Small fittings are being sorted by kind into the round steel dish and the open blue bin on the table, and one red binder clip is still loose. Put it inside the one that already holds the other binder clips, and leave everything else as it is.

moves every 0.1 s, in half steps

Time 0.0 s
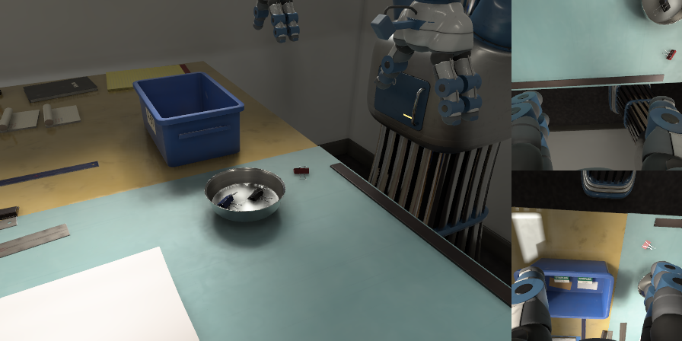C530 R509546485500600500542500409115t500428616i515570617m485570617e547458544 L556548383500600500458500591115t500572616i515429617m485429617e611458425

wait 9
L499500502i500501500m500501500
L495508509500502500500t500495500i500506500m500506500
L489516519500504500500t500488500i500512500m500512500
R502498501 L482528533500508500500t500488500i500511500m500511500
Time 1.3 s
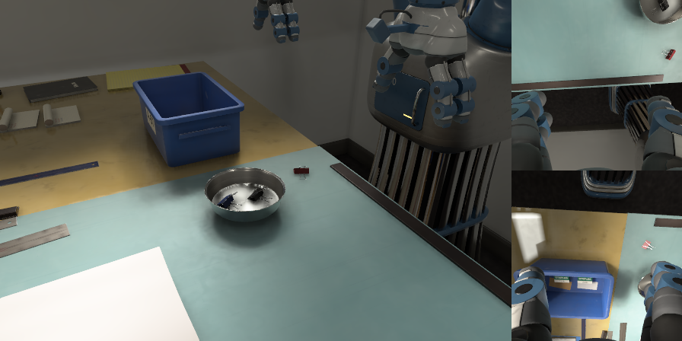C530 R509546485500600500542500409115t500428616i515570617m485570617e547458543 L554550385500600500460500591109t500567617i515436618m485436618e610459425

L475540545500510500500t500490499i500511499m500511499
L470548554500510500500t500490499i500511499m500511499
L466552557500512500500t500489500i500511500m500511500
L465552559500512500500t500488498i500512497m500512497
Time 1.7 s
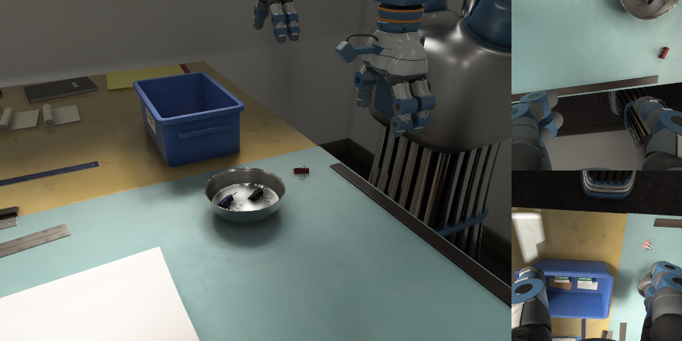C530 R509546485500600500542500409115t500428616i515570617m485570617e547458544 L548560396500600500467500595082t500554616i515449617m485449617e603461427

L465552559500510500500t500488496i500512495m500512495
L466552557499510502500t500488494i500513493m500513493
L468552558499512502500t500488493i500513494m500513494
L468552558500510500500t500488495i500511496m500511496
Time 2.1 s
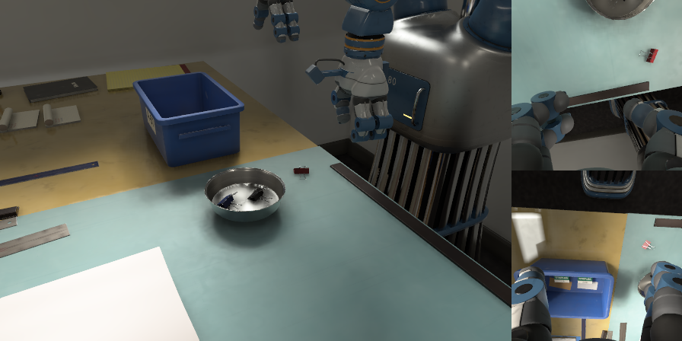C530 R509546485500600500542500409115t500428616i515570617m485570617e547458544 L540572409500600500476500597053t500539611i515464611m485464611e594466430

L466554557500510500500t500499500i500501500m500501500
L465554556502512501500t500495497i500504498m500504498
L466554557502512501500t500497499i500502500m500502500
L468554558500510500500t500493497i500505498m500505498
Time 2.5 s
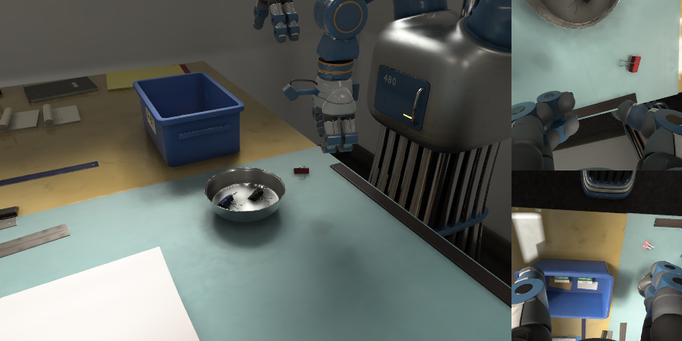C530 R509546485500600500542500409115t500428616i515570617m485570617e547458544 L532585422500600500484500599042t500533608i515469609m485469609e584474435

L467554555499510502500t500498500i500502500m500502500
L469552552499510502500t500498499i500502499m500502499e466542520
L474548547500512500500t500495498i500504499m500504499
L479540538500510500500t500499500i500501500m500501500
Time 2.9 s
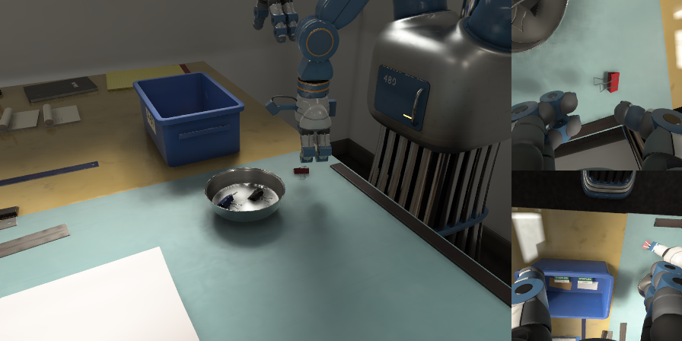C530 R509546485500600500542500409115t500428616i515570617m485570617e547458544 L526597434500600500492500600035t500529607i515472609m485472609e576484440

L481532531499508502500t500497500i500502500m500502500
L487522523500506500500t500502502i500499501m500499501
L495512513500504500500t500502501
L497506505
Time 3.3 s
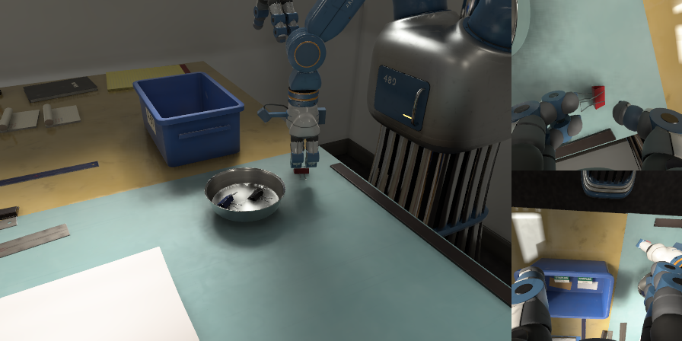C530 R509546485500600500542500409115t500428616i515570617m485570617e547458544 L523602439500600500497500600034t500529608i515472609m485472609e573489443

hold
hold
hold
L503498499
L508500498502500501500
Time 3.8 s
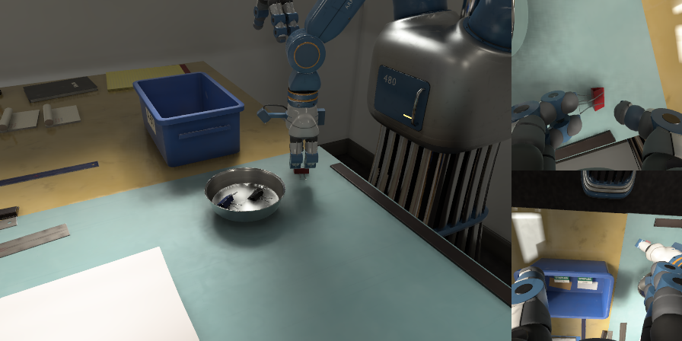C530 R509546485500600500542500409115t500428616i515570617m485570617e547458544 L522602439500600500497500600035t500530608i515472609m485472609e572489443

L509502496
L509502496
L509504496
L506506497
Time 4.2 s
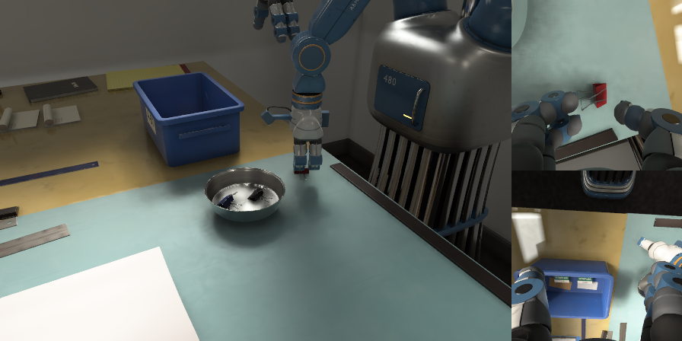C530 R509546485500600500542500409115t500428616i515570617m485570617e547458544 L524603438500600500497500600035t500530608i515472609m485472609e573489442

L504508497
L503510499
L502510501
L502510501
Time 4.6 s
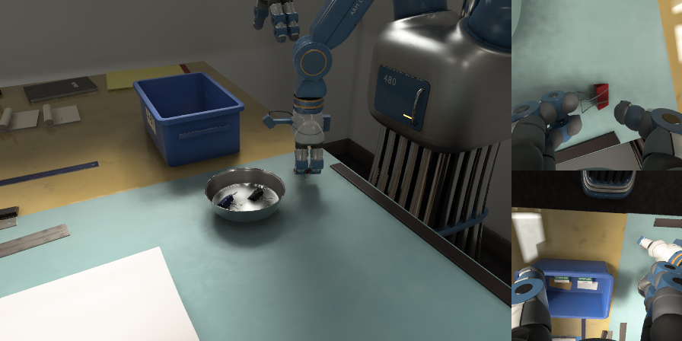C530 R509546485500600500542500409115t500428616i515570617m485570617e547458544 L525605438500600500497500600035t500530608i515472609m485472609e573490442

L502510501
L500510500
L500510500500498500500
L500510500
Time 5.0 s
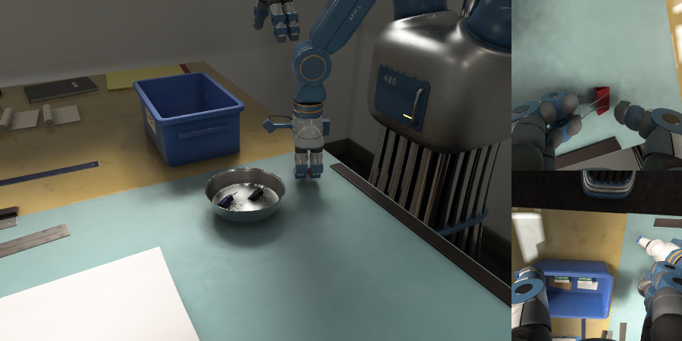C530 R509546485500600500542500409115t500428616i515570617m485570617e547458544 L525608438500600501497499600035t500530608i515472609m485472609e572492442

L500510500
L503510499
L503510499
L500498500
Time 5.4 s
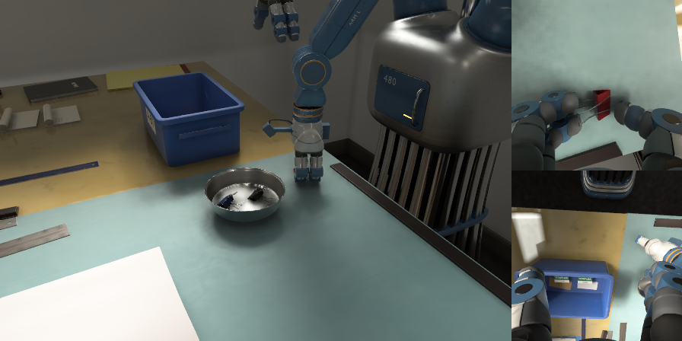C530 R509546485500600500542500409115t500428616i515570617m485570617e547458544 L525610438500600501496499600035t500530607i515472609m485472609e572494442

hold
L500500500
hold
hold
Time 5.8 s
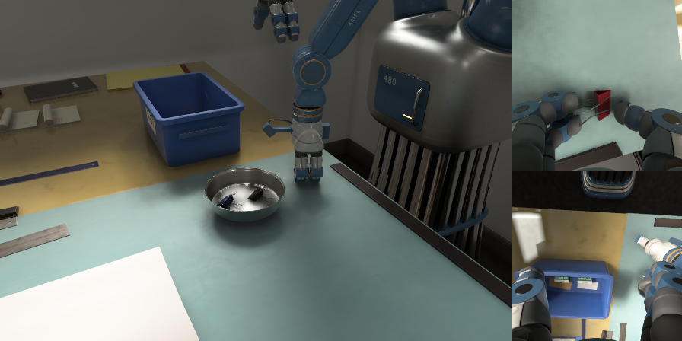C530 R509546485500600500542500409115t500428616i515570617m485570617e547458544 L525609438500600501496499600035t500530607i515472609m485472609e572493442

hold
hold
L500502500t500498500i500503500m500503500
Lt500496500i500505500m500505500
hold
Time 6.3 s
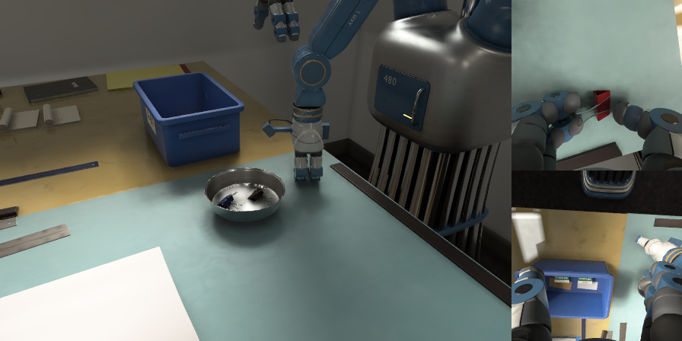C530 R509546485500600500542500409115t500428616i515570617m485570617e547458544 L525610438500600501496499600030t500528607i515475609m485475609e572494442

Lt500496501i500505500m500505500
Lt500496501i500505500m500505500
Lt500496501i500505500m500505500
Lt500495500i500505500m500505500
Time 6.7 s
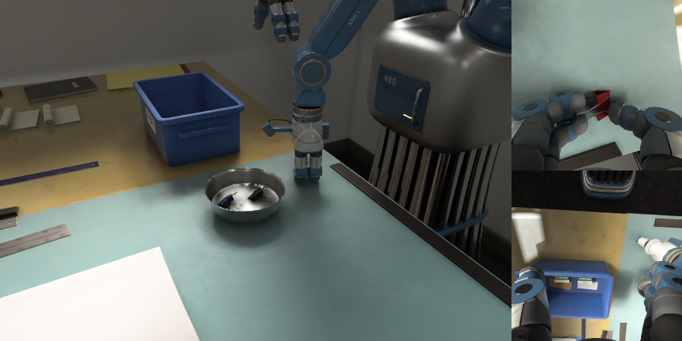C530 R509546485500600500542500409115t500428616i515570617m485570617e547458544 L525609438500600501496499600021t500523608i515480610m485480610e572494442

Lt500495500i500505500m500505500
Lt500495500i500505500m500505500
Lt500496501i500505500m500505500
Lt500496500i500506501m500506501
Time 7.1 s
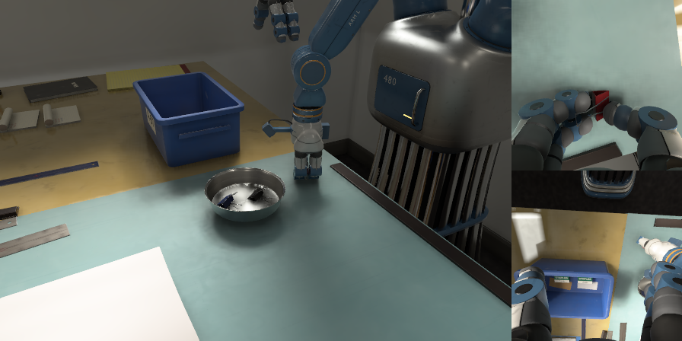C530 R509546485500600500542500409115t500428616i515570617m485570617e547458544 L525610438500600501496499600010t500518608i515485610m485485610e572494442

Lt500495500i500507502m500507502
Lt500501500i500507501m500507501
Lt500499500i500501500m500503500
Lt500497498i500500498m500501498
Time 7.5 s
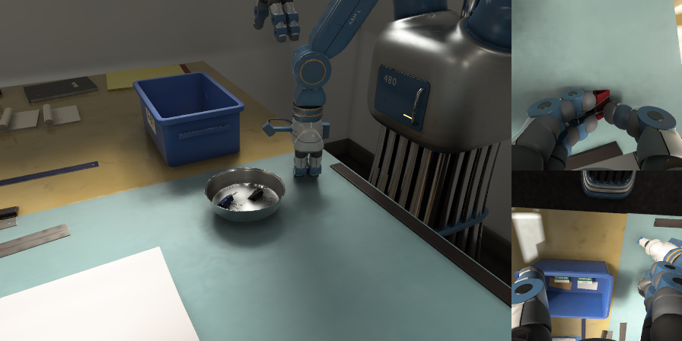C530 R509546485500600500542500409115t500428616i515570617m485570617e547458544 L525609438500600501496499600006t500518609i515489611m485490612e572493442

hold
hold
hold
L503496499
L503488499
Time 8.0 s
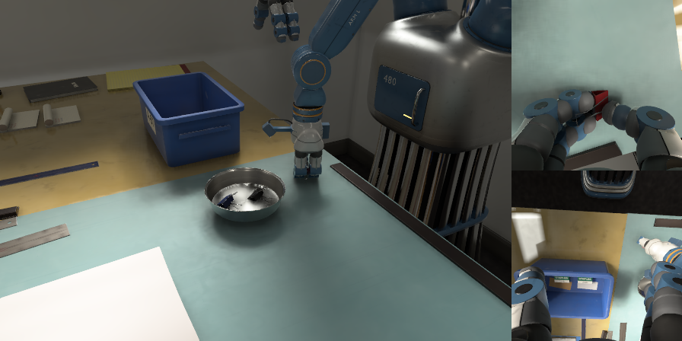C530 R509546485500600500542500409115t500428616i515570617m485570617e547458544 L525609438500600501496499600007t500517608i515488610m485488611e572493442

L500478500
L500472500
L494476494497498501500
L486480483495496504500
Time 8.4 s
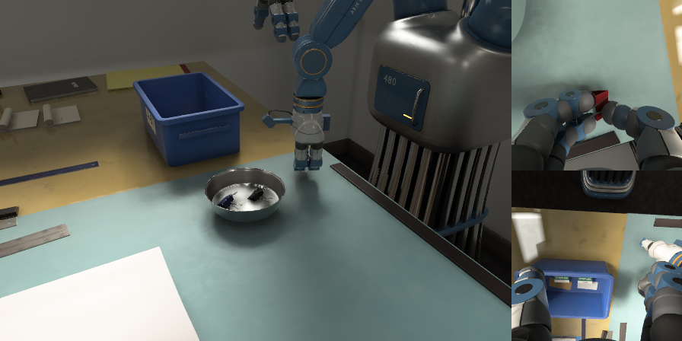C530 R509546485500600500542500409115t500428616i515570617m485570617e547458544 L524604437499600500496500600007t500517608i515488610m485488611e573489442

L475476470494492506500
L466468458491488509500
L457462446489484512500
L450464438488484514500
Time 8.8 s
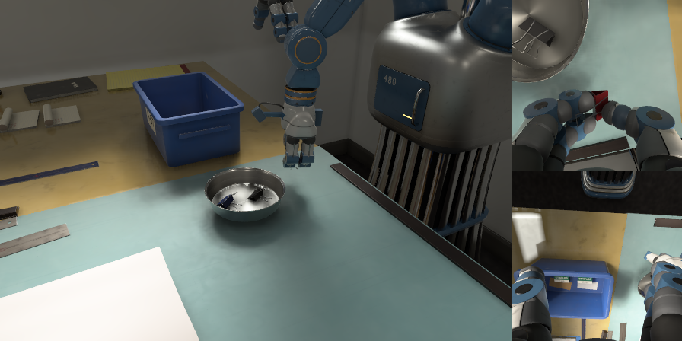C530 R509546485500600500542500409115t500428616i515570617m485570617e547458544 L517598428493600493486506599007t500517608i515488610m485488611e573487443

L446474436487484516500
L446486436487484516500
L449494440489484517500
L455498445490484515500
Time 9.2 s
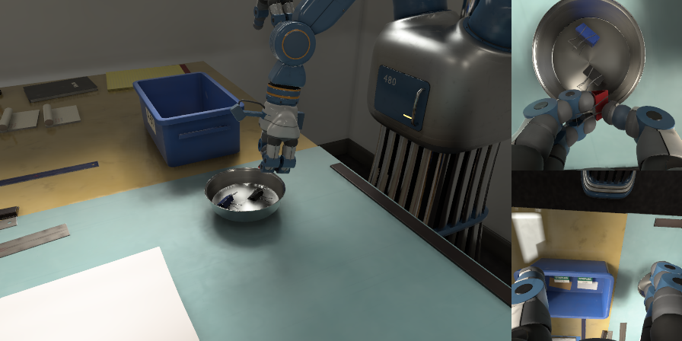C530 R509546485500600500542500409115t500428616i515570617m485570617e547458544 L505594414483597482473513595007t500517608i515488610m485488611e571493442

L463500455490486513500
L472500464493488512500
L480498475495492509500
L488500484497494505500
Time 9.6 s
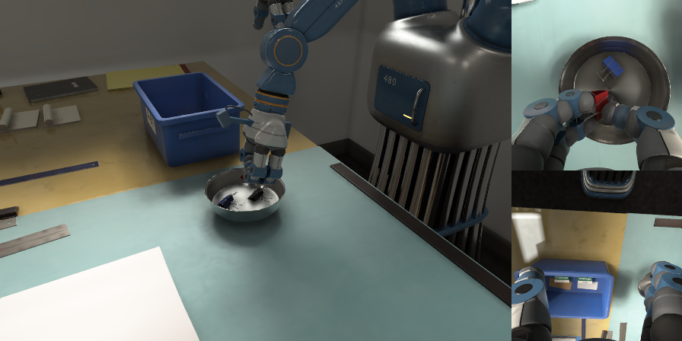C530 R509546485500600500542500409115t500428616i515570617m485570617e547458544 L498594406477594476464515592007t500517608i515488610m485488611e570499442

hold
hold
L500498500
L500498500
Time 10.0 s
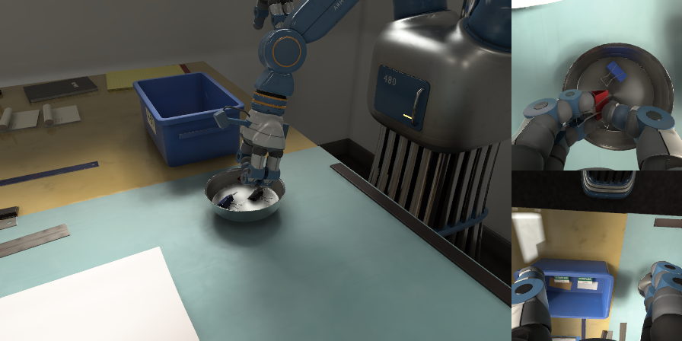C530 R509546485500600500542500409115t500428616i515570617m485570617e547458544 L497594405476594475462515591007t500517608i515488610m485488611e570500442

hold
L500506500
L498512499
L497520498
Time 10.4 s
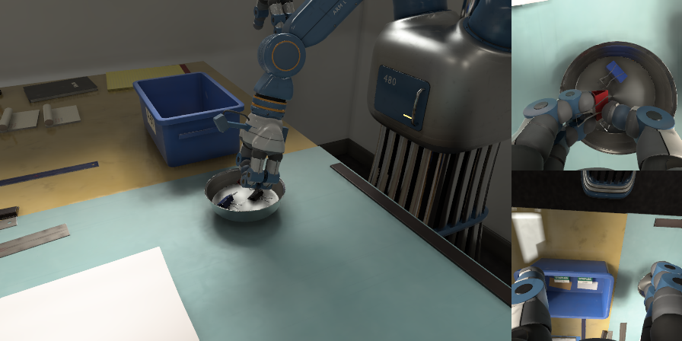C530 R509546485500600500542500409115t500428616i515570617m485570617e547458544 L497596405476594475462515591007t500517608i515488610m485488611e570501442

L493524496
L497528498
L498524499
L500518500
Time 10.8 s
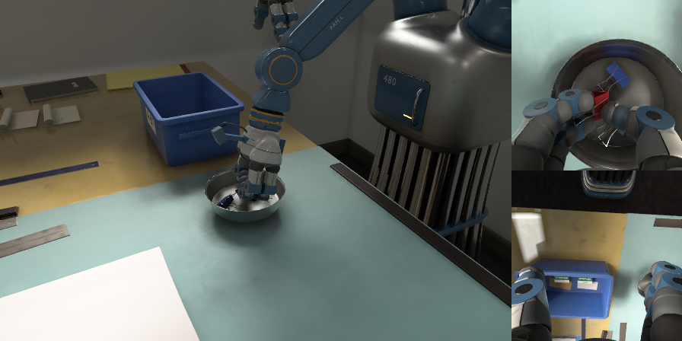C530 R509546485500600500542500409115t500428616i515570617m485570617e547458544 L496601404476594475462515591006t500516608i516488610m485488611e569508442

L502518501i500501501m500503498
L502516501
L498508499i499501500
hold
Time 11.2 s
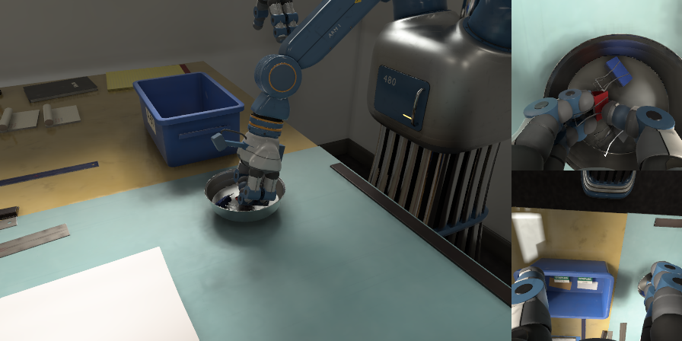C530 R509546485500600500542500409115t500428616i515570617m485570617e547458544 L496604404476594475462515591006t500517608i516488611m485489611e569510442

Lt500498499m500501499
Lt500499500
Lt500501500i500499499m500499499
Lt500502500i500498499m500498499
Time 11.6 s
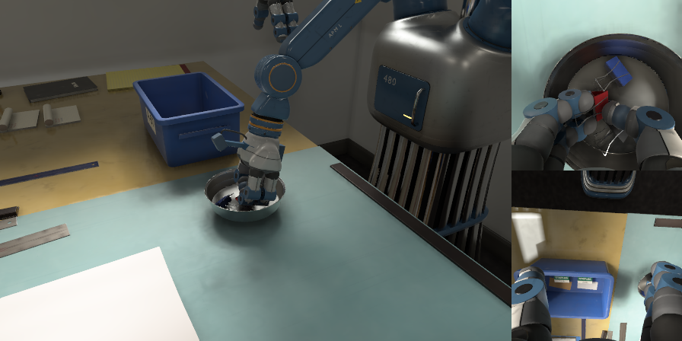C530 R509546485500600500542500409115t500428616i515570617m485570617e547458544 L496604404476594475462515591007t500517609i516487610m485489610e569511442

Li500497499m500497499
Lt500503500i500496500m500495500
Lt500507500i500491500m500490500
Lt500508499i500490500m500489500
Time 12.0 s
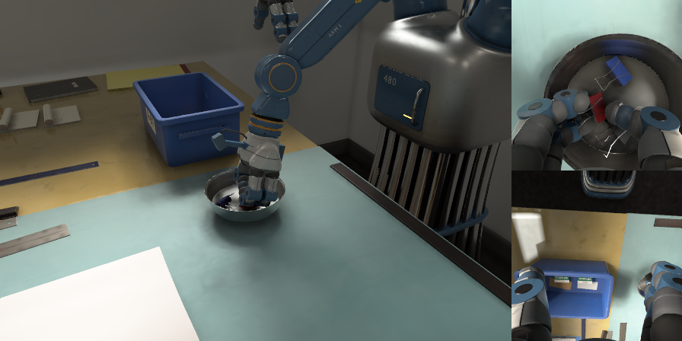C530 R509546485500600500542500409115t500428616i515570617m485570617e547458544 L496604404476594475462515591017t500522609i516482610m485482609e569511442

Lt500506499
hold
Lt500501500
hold
L503500499m500498500
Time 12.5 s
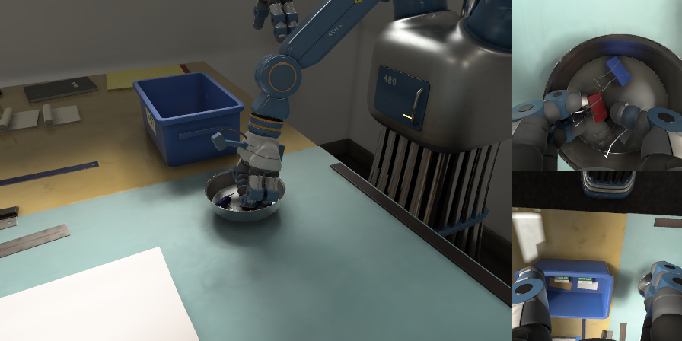C530 R509546485500600500542500409115t500428616i515570617m485570617e547458544 L496604404476594475462515591028t500526608i516476610m485476609e569510442

hold
hold
L504494497
L505488496m500498501
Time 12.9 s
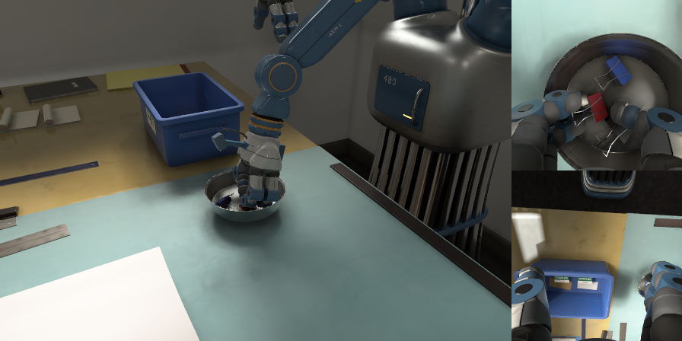C530 R509546485500600500542500409115t500428616i515570617m485570617e547458544 L496604404477594475462515591028t500526608i516475610m485476609e569510442

L506484494m500497501
L507482495
L510478494
L510472494
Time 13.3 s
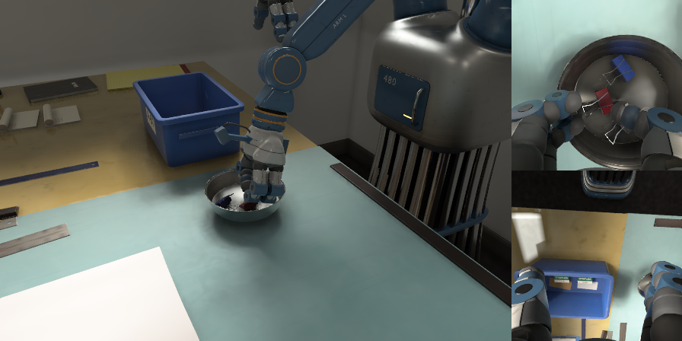C530 R509546485500600500542500409115t500428616i515570617m485570617e547458544 L498600403476594475462515591029t500526608i516475610m485474609e569505441

L509462496m500501500
L510454499
L516446504e515444494
L520440509
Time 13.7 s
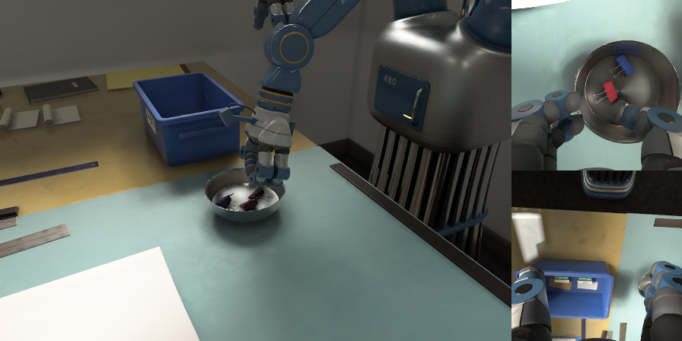C530 R509546485500600500542500409115t500428616i515570617m485570617e547458544 L500590402476594475462515591029t500526608i516475610m485475609e572495440

L525438512
L530442516
L530452516
L527464517
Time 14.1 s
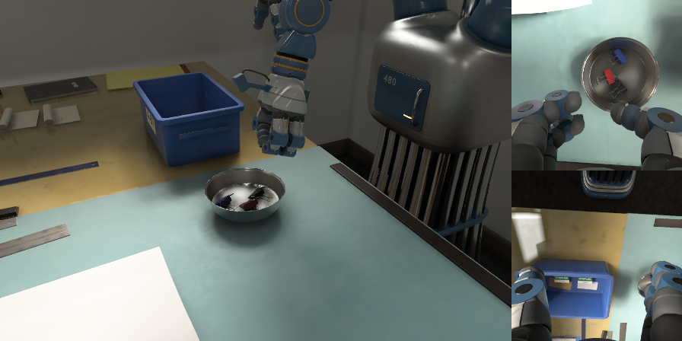C530 R509546485500600500542500409115t500428616i515570617m485570617e547458544 L506578406476594475462515591029t500526608i516475610m485475609e576480442

L521476512
L514486508
L507494504
L502496501
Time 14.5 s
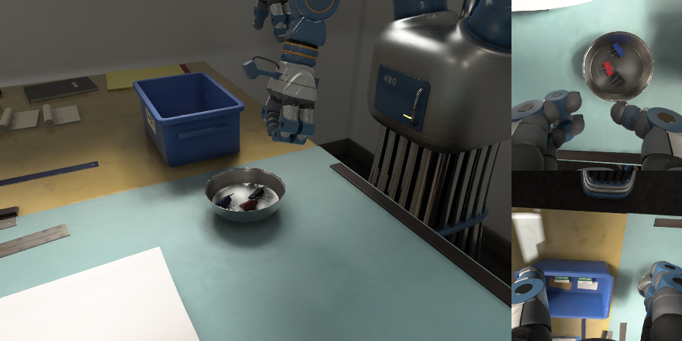C530 R509546485500600500542500409115t500428616i515570617m485570617e547458544 L509574407476594475462515591029t500526608i516475610m485475609e579475444

hold
hold
hold
hold
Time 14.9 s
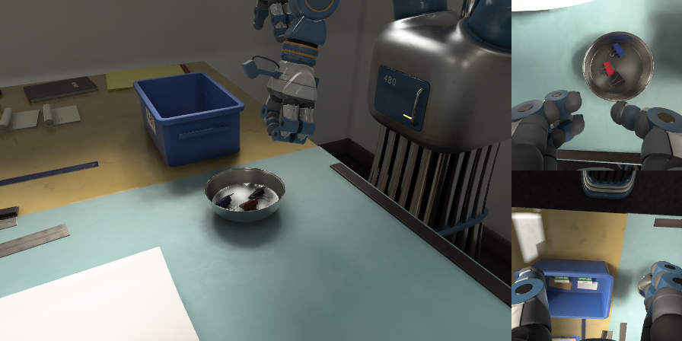C530 R509546485500600500542500409115t500428616i515570617m485570617e547458544 L510574407476594475462515591029t500526608i516475610m485475609e579475444

hold
hold
hold
hold
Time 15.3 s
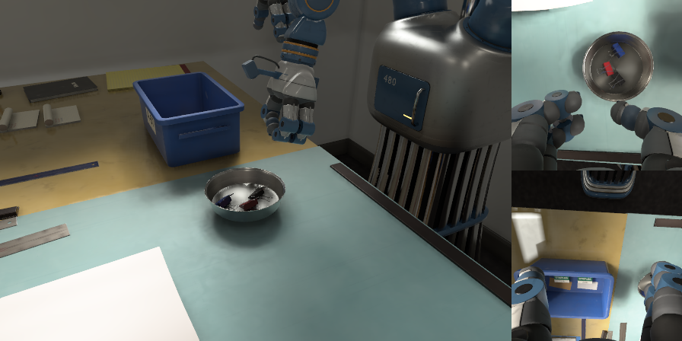C530 R509546485500600500542500409115t500428616i515570617m485570617e547458544 L509574407476594475462515591029t500526608i516475610m485475609e579475444

done
